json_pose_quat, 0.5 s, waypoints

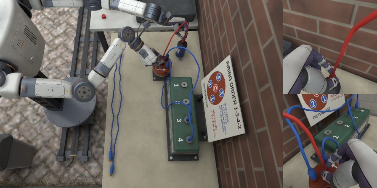R 737 -17 161, 61 22 -76, 35 -94 1, 1, tips 19 36 123, 18 57 125, 6 45 63, -10 43 56, -22 41 51. L 863 121 161, 43 -48 -77, -76 -65 -2, 1, tips 18 -35 124, 16 -57 125, 7 -45 63, -10 -43 56, -22 -41 51. Base. Camera 666 -543 1031, -3 36 -93, 100 0 -3
{"right": {"position": [0.737, -0.017, 0.161], "rotation": [0.058, -0.922, -0.170, -0.343], "gripper": 0.001, "thumb": [0.019, 0.036, 0.123], "index": [0.018, 0.057, 0.125], "middle": [0.006, 0.045, 0.063], "ring": [-0.010, 0.043, 0.056], "little": [-0.022, 0.041, 0.051]}, "left": {"position": [0.863, 0.121, 0.161], "rotation": [0.135, 0.851, -0.399, 0.314], "gripper": 0.001, "thumb": [0.018, -0.035, 0.124], "index": [0.016, -0.057, 0.125], "middle": [0.007, -0.045, 0.063], "ring": [-0.010, -0.043, 0.056], "little": [-0.022, -0.041, 0.051]}, "base": [0.000, 0.000, 0.000]}

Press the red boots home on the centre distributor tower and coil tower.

{"right": {"position": [0.741, -0.016, 0.147], "rotation": [0.060, -0.928, -0.170, -0.326], "gripper": 0.000, "thumb": [0.019, 0.063, 0.111], "index": [0.021, 0.030, 0.111], "ring": [-0.010, 0.041, 0.057], "little": [-0.021, 0.041, 0.051]}, "left": {"position": [0.865, 0.121, 0.145], "rotation": [0.140, 0.858, -0.394, 0.298], "gripper": 0.000, "thumb": [0.019, -0.062, 0.112], "index": [0.021, -0.029, 0.111], "little": [-0.021, -0.041, 0.052]}, "base": [0.000, 0.001, 0.000]}
